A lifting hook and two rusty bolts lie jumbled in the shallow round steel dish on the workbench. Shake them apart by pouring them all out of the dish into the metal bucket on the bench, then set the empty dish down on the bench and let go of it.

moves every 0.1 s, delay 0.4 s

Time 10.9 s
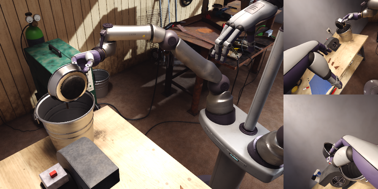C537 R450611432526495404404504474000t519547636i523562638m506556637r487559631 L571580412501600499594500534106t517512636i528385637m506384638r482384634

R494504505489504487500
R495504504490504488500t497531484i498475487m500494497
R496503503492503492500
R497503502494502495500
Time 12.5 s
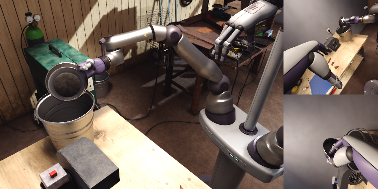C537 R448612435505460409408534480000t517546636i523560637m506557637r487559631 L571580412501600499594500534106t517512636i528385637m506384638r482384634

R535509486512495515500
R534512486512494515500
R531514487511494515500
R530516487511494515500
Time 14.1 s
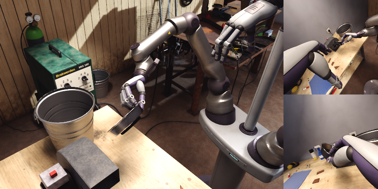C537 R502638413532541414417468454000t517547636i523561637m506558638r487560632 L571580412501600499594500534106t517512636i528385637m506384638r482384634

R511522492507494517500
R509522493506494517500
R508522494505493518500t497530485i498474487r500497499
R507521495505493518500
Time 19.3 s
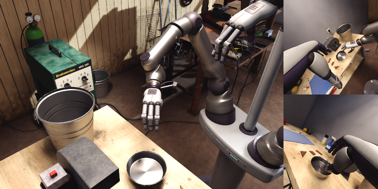C537 R516659412501580440482441421045t516521637i525582638m506582638r485583633 L571580412501600499594500534106t517512636i528385637m505384638r482384634

done
